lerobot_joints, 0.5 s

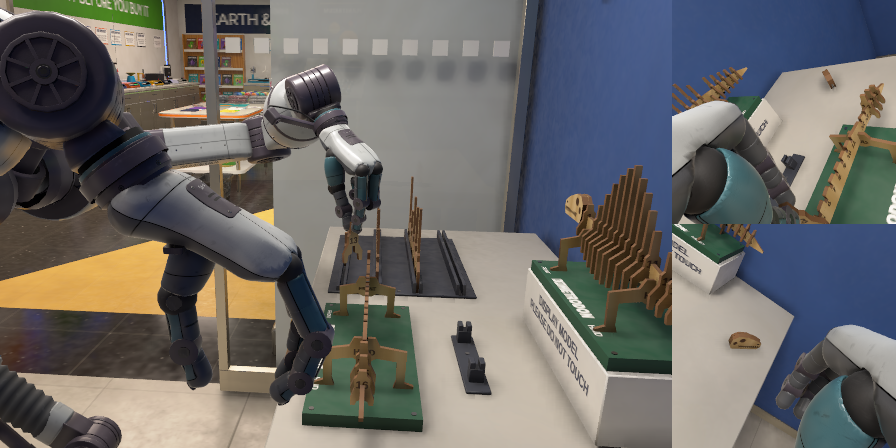R joints 116 87 -56 112 83 -79 24, 652 -519 249, 0 -1 -100, 100 0 0, 50, tips 22 23 153, 30 93 155, 6 94 154. L joints 126 42 -71 113 77 -72 31, 722 21 225, 5 -4 -100, -75 65 -6, 0, tips 21 -46 153, 25 -67 155, 9 -56 79. Torso joints 285. Base. Camera 753 -917 489, -6 96 -28, 100 7 1
{"right_j1.pos": 116.3, "right_j2.pos": 86.7, "right_j3.pos": -56.2, "right_j4.pos": 111.7, "right_j5.pos": 82.6, "right_j6.pos": -79.2, "right_j7.pos": 24.5, "right_grip.pos": 42, "right_thumb_x.pos": 21.5, "right_thumb_y.pos": 22.9, "right_thumb_z.pos": 152.9, "right_index_x.pos": 29.7, "right_index_y.pos": 93.4, "right_index_z.pos": 154.7, "right_middle_x.pos": 6.0, "right_middle_y.pos": 93.6, "right_middle_z.pos": 154.0, "left_j1.pos": 126.2, "left_j2.pos": 42.4, "left_j3.pos": -70.8, "left_j4.pos": 113.0, "left_j5.pos": 77.5, "left_j6.pos": -72.5, "left_j7.pos": 30.8, "left_grip.pos": 0, "left_thumb_x.pos": 21.2, "left_thumb_y.pos": -46.0, "left_thumb_z.pos": 153.1, "left_index_x.pos": 24.6, "left_index_y.pos": -67.3, "left_index_z.pos": 155.3, "left_middle_x.pos": 9.0, "left_middle_y.pos": -55.6, "left_middle_z.pos": 78.6, "t1.pos": 285.3, "forward.pos": 0.0, "left.pos": 0.0, "turn_left.pos": 0.0}

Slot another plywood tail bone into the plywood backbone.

{"right_j1.pos": 122.1, "right_j2.pos": 86.9, "right_j3.pos": -61.9, "right_j4.pos": 111.7, "right_j5.pos": 83.0, "right_j6.pos": -79.0, "right_j7.pos": 24.5, "right_grip.pos": 42, "right_thumb_x.pos": 21.7, "right_thumb_y.pos": 22.7, "right_thumb_z.pos": 152.9, "right_index_x.pos": 29.6, "right_index_y.pos": 93.5, "right_index_z.pos": 154.7, "right_middle_x.pos": 6.0, "right_middle_y.pos": 93.7, "right_middle_z.pos": 154.0, "left_j1.pos": 125.5, "left_j2.pos": 29.0, "left_j3.pos": -70.5, "left_j4.pos": 100.8, "left_j5.pos": 86.5, "left_j6.pos": -68.2, "left_j7.pos": 9.8, "left_grip.pos": 0, "left_thumb_x.pos": 22.3, "left_thumb_y.pos": -54.1, "left_thumb_z.pos": 150.9, "left_index_x.pos": 25.9, "left_index_y.pos": -58.3, "left_index_z.pos": 152.4, "left_middle_x.pos": 9.0, "left_middle_y.pos": -55.6, "left_middle_z.pos": 78.5, "t1.pos": 283.1, "forward.pos": 0.1, "left.pos": -0.1, "turn_left.pos": 0.0}
